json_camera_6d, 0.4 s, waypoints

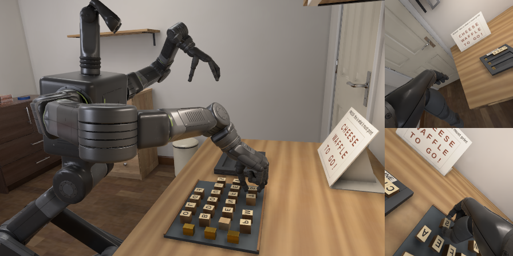R 165 163 734, 5 96 28, 97 2 -23, 8, tips 15 30 124, 16 63 125, 6 43 72, -10 40 64, -22 39 58. L 48 -213 1161, 5 96 28, -99 1 14, 96, tips 15 12 123, 21 -106 124, 4 -106 125, -13 -107 122, -28 -104 102. Base. Camera 406, -5 -96 -28
{"right": {"position": [0.165, 0.163, 0.734], "rotation": [0.227, -0.286, 0.931, 0.973, 0.017, -0.231], "gripper": 0.008, "thumb": [0.015, 0.030, 0.124], "index": [0.016, 0.063, 0.125], "middle": [0.006, 0.043, 0.072], "ring": [-0.010, 0.040, 0.064], "little": [-0.022, 0.039, 0.058]}, "left": {"position": [0.048, -0.213, 1.161], "rotation": [-0.135, 0.283, -0.950, -0.990, 0.009, 0.144], "gripper": 0.096, "thumb": [0.015, 0.012, 0.123], "index": [0.021, -0.106, 0.124], "middle": [0.004, -0.106, 0.125], "ring": [-0.013, -0.107, 0.122], "little": [-0.028, -0.104, 0.102]}, "base": [0.000, 0.000, 0.000]}

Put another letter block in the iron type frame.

{"right": {"position": [0.169, 0.120, 0.746], "rotation": [0.239, -0.286, 0.928, 0.970, 0.021, -0.244], "gripper": 0.000, "thumb": [0.017, 0.049, 0.118], "index": [0.018, 0.045, 0.118], "middle": [0.006, 0.043, 0.067], "ring": [-0.010, 0.040, 0.059], "little": [-0.020, 0.040, 0.055]}, "left": {"position": [0.048, -0.213, 1.161], "rotation": [-0.135, 0.284, -0.949, -0.990, 0.009, 0.144], "gripper": 0.096, "thumb": [0.015, 0.012, 0.123], "index": [0.021, -0.106, 0.124], "middle": [0.004, -0.106, 0.125], "ring": [-0.013, -0.107, 0.122], "little": [-0.028, -0.104, 0.102]}, "base": [0.000, 0.000, 0.000]}
